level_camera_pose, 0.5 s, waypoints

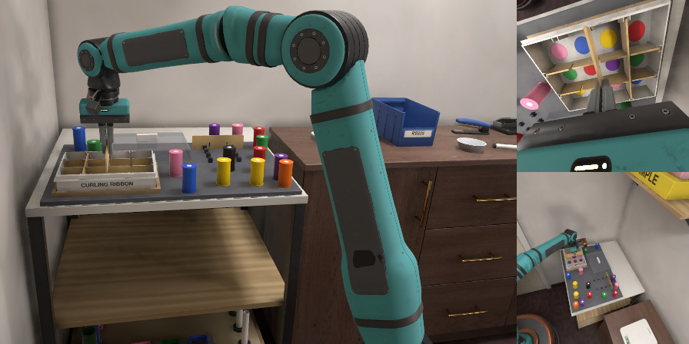R -350 384 1123, -2 100 9, -97 0 -24, 2. Camera 481, 2 35 93, 100 -6 0
R413596531498600509403500476002

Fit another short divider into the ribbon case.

R412603531500600500403500476000
